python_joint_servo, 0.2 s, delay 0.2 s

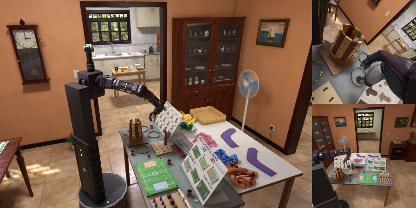R joints 73 65 -122 64 -26 54 63, 394 -385 238, -3 -1 -100, 17 99 -1, 27, tips 13 19 104, 20 59 105, 5 60 105, -9 34 56, -18 33 50. Torso joints 926. Base. Camera -905 -1555 1127, 70 61 -38, 65 -76 -2
arm.servo_j([1.276, 1.140, -2.132, 1.125, -0.455, 0.944, 1.096])
arm.gripper.move(0.027)
arm.move_thumb(0.013, 0.019, 0.104)
arm.move_index(0.020, 0.059, 0.105)
arm.move_middle(0.005, 0.060, 0.105)
arm.move_ring(-0.009, 0.034, 0.056)
arm.move_little(-0.018, 0.033, 0.050)
torso.move(0.926)
base.move(0.000, 0.000, 0.000)

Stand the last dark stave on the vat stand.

arm.servo_j([1.184, 1.272, -2.074, 1.188, -0.239, 0.601, 1.348])
arm.gripper.move(0.028)
arm.move_thumb(0.013, 0.020, 0.105)
arm.move_index(0.019, 0.059, 0.106)
arm.move_little(-0.018, 0.033, 0.051)
